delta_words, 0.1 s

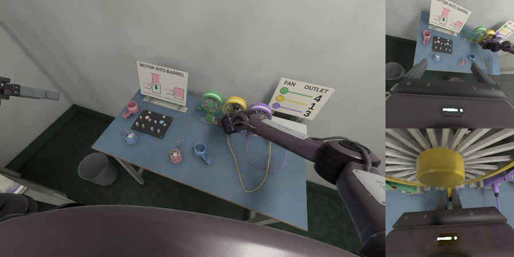R 194 681 491, 21 81 55, 94 0 -35, 10. L -412 305 322, 47 73 50, 88 -32 -36, 110. Base. Camera 741, 0 82 57, 100 0 0

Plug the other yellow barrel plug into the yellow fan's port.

R right 4 up 2 away 11 tipaway 1 close 10 L away 1 tipaway 0 B500500500
